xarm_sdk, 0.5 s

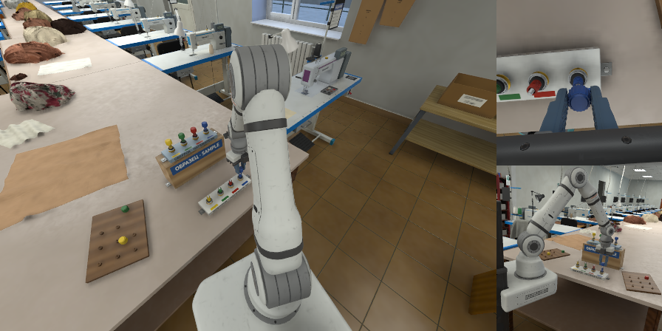R 521 -119 98, 0 0 -100, 30 -95 0, 26. Base. Camera -5 113 730, 61 -32 -73, -46 -89 0
arm.set_servo_cartesian([520.7, -118.9, 97.9, -180.0, 0.2, 17.5])
arm.set_gripper_position(200)
base.move(0.0, 0.0, 0.0)

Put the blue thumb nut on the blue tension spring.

arm.set_servo_cartesian([521.2, -117.2, 91.2, -179.8, 0.2, 17.5])
arm.set_gripper_position(102)
base.move(0.2, 0.0, 0.0)
